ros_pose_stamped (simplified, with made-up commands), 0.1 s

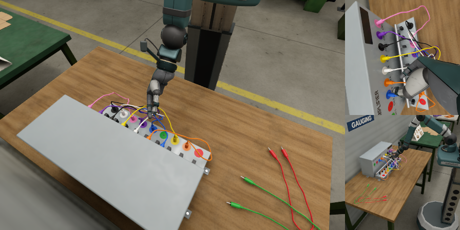R 681 -28 1023, 93 28 -22, -8 -44 -90, 17, tips 15 25 124, 15 70 126, 6 43 74. Camera 929 135 1447, -51 -20 -83, -35 94 -1
pose: {position: {x: 0.6808, y: -0.0280, z: 1.0235}, orientation: {x: -0.709, y: 0.329, z: -0.465, w: 0.415}}
gripper: {position: 0.0169}
thumb: {thumb_x: 0.0149, thumb_y: 0.0247, thumb_z: 0.1244}
index: {index_x: 0.0152, index_y: 0.0696, index_z: 0.1256}
middle: {middle_x: 0.0062, middle_y: 0.0434, middle_z: 0.0742}

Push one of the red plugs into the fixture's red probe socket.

pose: {position: {x: 0.6806, y: -0.0236, z: 1.0233}, orientation: {x: -0.717, y: 0.316, z: -0.463, w: 0.415}}
gripper: {position: 0.0155}
thumb: {thumb_x: 0.0150, thumb_y: 0.0248, thumb_z: 0.1244}
index: {index_x: 0.0152, index_y: 0.0676, index_z: 0.1256}
middle: {middle_x: 0.0061, middle_y: 0.0435, middle_z: 0.0743}
